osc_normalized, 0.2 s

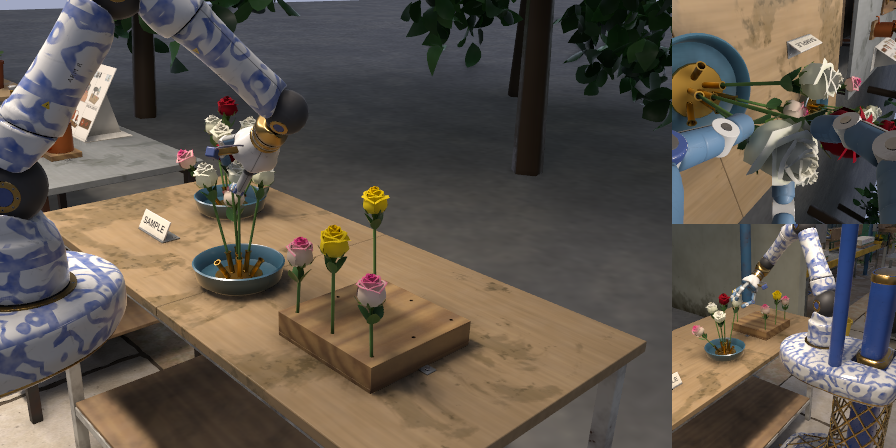R 496 41 219, 12 78 -61, 57 45 69, 47, tips 0 -33 146, 26 15 146, -27 15 146. Base. Camera -237 -1074 611, 62 70 -35, 75 -66 2

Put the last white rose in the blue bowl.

[0.006, 0.013, -0.024, -0.012, 0.000, 0.001, 0.55, 0.000, 0.000, 0.000, 0.000, 0.000, 0.000, 0.000, 0.000, 0.000, 0.000, 0.000, 0.000]
